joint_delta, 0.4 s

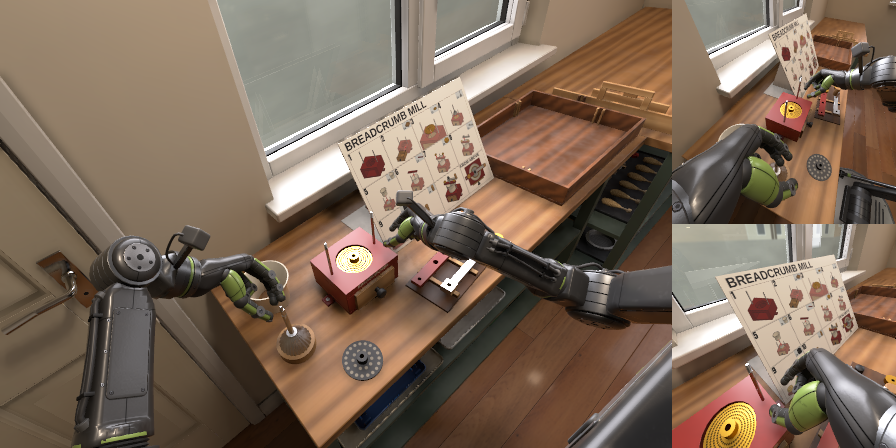R joints 28 14 -37 114 -12 -93 103, 543 -96 114, 54 40 -75, 59 -81 -1, 18, tips 15 24 124, 15 70 125, 6 43 74, -10 40 66, -21 39 60. L joints 64 46 -46 81 103 -91 4, 481 204 198, -53 -29 -79, -71 67 23, 24, tips 15 -27 125, 24 -66 126, 6 -66 125, -10 -40 66, -22 -39 60. Torso joints 425. Base. Camera 109 237 682, 66 -31 -69, -54 -83 -13

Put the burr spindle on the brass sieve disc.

R501500500499501499500499t500499500i500499500m500500500r500500500l501500499 L374614549696365729741499t500500500i500500500m501500500r500500500l500500500 B500500500
